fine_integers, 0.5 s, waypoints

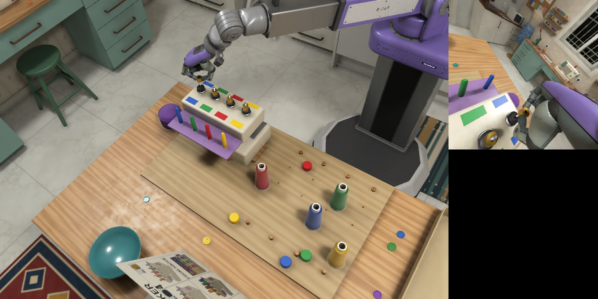R 709 -407 247, 0 -1 -100, 48 -88 1, 0, tips 17 35 104, 19 60 104, 7 33 70, -8 29 64, -17 31 57. Base. Camera 1230 266 1037, -37 -45 -81, -65 75 -11
70928,-40664,24666,30363,7762,-27,0,1733,3459,10399,1860,6010,10403,666,3265,6984,-824,2893,6427,-1732,3098,5652,0,0,0

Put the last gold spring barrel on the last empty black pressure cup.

70998,-40674,23450,30372,7762,-31,0,1800,3852,10124,1968,5316,10050,664,3282,6963,-868,2925,6312,-1669,3097,5709,3,21,-3
